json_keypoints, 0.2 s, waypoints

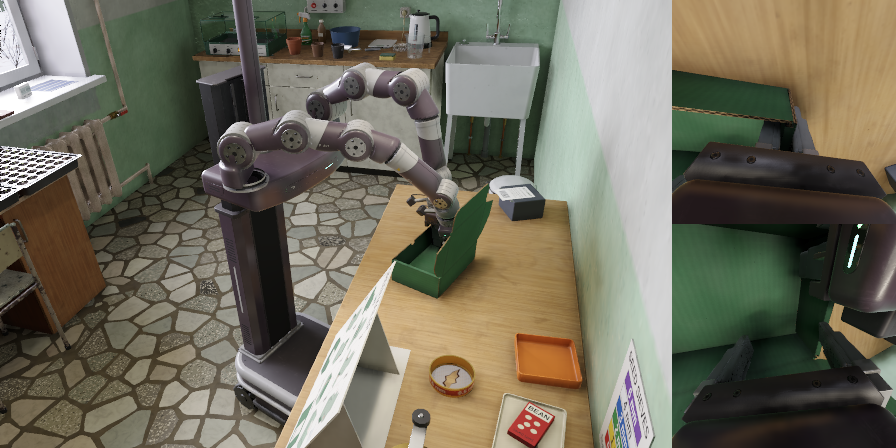R 549 151 66, 7 36 -93, -20 92 34, 93. L 467 209 25, 7 5 -100, 3 100 5, 15. Base. Camera 1059 -1065 947, -53 67 -52, 80 60 -5
{"right": {"points": [541.0, 107.8, 178.1, 560.8, 99.2, 47.2, 537.7, 202.9, 85.6]}, "left": {"points": [458.3, 202.8, 144.7, 467.4, 226.5, 26.2, 466.4, 191.7, 24.3]}, "base": [0.0, 0.0, 0.000]}

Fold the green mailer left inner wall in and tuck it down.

{"right": {"points": [539.6, 113.1, 164.9, 559.1, 99.1, 34.6, 536.8, 203.8, 68.4]}, "left": {"points": [458.5, 201.0, 138.2, 466.5, 223.4, 19.7, 465.7, 194.6, 17.7]}}
